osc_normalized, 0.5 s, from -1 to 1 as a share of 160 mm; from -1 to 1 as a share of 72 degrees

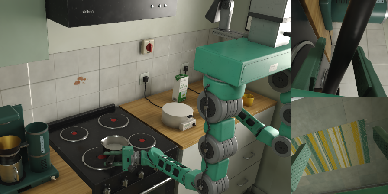R 289 -227 975, 0 0 -100, 0 -100 0, 104. L 471 394 988, 59 80 -4, 21 -11 97, 42. Base. Camera -561 1091 1910, 67 -61 -43, -65 -76 6

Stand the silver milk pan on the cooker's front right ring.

[0.000, 0.000, 0.000, 0.000, 0.000, 0.000, -1.00, -0.001, 0.000, 0.003, 0.000, 0.000, 0.000, 0.99, 0.000, 0.000, 0.000]
